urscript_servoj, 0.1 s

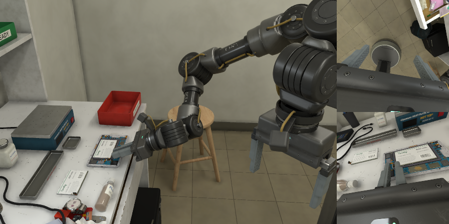R joints 30 58 -75 97 56 -68 -117, 548 -564 36, 66 -64 -39, -70 -71 -2, 12. L joints 129 -8 -129 87 -46 41 -172, 527 -6 275, 0 0 -100, 0 -100 0, 110. Torso joints 702. Camera 960 191 656, -56 -67 -49, -76 65 -1
servoj([0.5210, 1.0133, -1.3077, 1.6911, 0.9719, -1.1950, -2.0421]) # right
rq_move(227) # right
servoj([2.2475, -0.1423, -2.2588, 1.5151, -0.8017, 0.7083, -3.0101]) # left
rq_move(0) # left
set_torso([0.702])

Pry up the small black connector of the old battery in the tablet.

servoj([0.5429, 0.9470, -1.3959, 1.5502, 1.1395, -1.0988, -2.1087]) # right
servoj([2.2478, -0.1420, -2.2583, 1.5160, -0.8018, 0.7080, -3.0096]) # left
